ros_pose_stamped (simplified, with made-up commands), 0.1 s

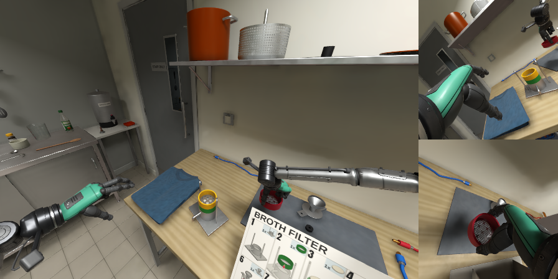R 470 -322 191, 0 1 -100, 41 -91 0, 83, tips 15 -1 125, 24 96 125, 6 97 125, -10 43 56, -22 42 51. L 449 249 285, 48 -47 -74, -52 53 -67, 96, tips 15 12 123, 24 -105 124, 6 -106 125, -10 -40 66, -21 -39 60. Base. Camera 92 -11 684, 88 -11 -46, -12 -99 0
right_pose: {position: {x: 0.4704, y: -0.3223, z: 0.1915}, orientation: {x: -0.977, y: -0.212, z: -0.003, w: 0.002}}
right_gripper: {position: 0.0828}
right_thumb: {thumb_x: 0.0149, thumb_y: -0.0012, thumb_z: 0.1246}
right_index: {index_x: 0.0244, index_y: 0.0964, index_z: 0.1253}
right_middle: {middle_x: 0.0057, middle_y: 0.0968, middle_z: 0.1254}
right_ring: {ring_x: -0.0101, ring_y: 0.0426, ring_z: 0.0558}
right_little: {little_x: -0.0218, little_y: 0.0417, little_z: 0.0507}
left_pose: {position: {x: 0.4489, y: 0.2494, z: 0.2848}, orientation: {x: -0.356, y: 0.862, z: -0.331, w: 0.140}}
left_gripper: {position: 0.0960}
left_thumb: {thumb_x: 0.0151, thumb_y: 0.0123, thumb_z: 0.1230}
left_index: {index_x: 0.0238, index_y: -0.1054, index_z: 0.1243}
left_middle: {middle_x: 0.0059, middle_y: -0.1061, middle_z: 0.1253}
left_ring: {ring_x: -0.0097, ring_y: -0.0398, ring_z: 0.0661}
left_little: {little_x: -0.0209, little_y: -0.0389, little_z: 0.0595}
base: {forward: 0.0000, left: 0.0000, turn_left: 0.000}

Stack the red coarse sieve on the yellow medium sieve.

right_pose: {position: {x: 0.4871, y: -0.2707, z: 0.2036}, orientation: {x: -0.968, y: -0.251, z: -0.003, w: 0.003}}
right_gripper: {position: 0.0683}
right_thumb: {thumb_x: 0.0162, thumb_y: 0.0273, thumb_z: 0.1242}
right_index: {index_x: 0.0230, index_y: 0.0811, index_z: 0.1264}
right_middle: {middle_x: 0.0058, middle_y: 0.0832, middle_z: 0.1252}
right_ring: {ring_x: -0.0105, ring_y: 0.0421, ring_z: 0.0564}
right_little: {little_x: -0.0214, little_y: 0.0417, little_z: 0.0507}
left_pose: {position: {x: 0.4486, y: 0.2492, z: 0.2849}, orientation: {x: -0.356, y: 0.862, z: -0.331, w: 0.141}}
left_thumb: {thumb_x: 0.0151, thumb_y: 0.0120, thumb_z: 0.1231}
left_index: {index_x: 0.0231, index_y: -0.1056, index_z: 0.1243}
left_middle: {middle_x: 0.0060, middle_y: -0.1062, middle_z: 0.1253}
left_ring: {ring_x: -0.0098, ring_y: -0.0399, ring_z: 0.0658}
left_little: {little_x: -0.0206, little_y: -0.0389, little_z: 0.0595}
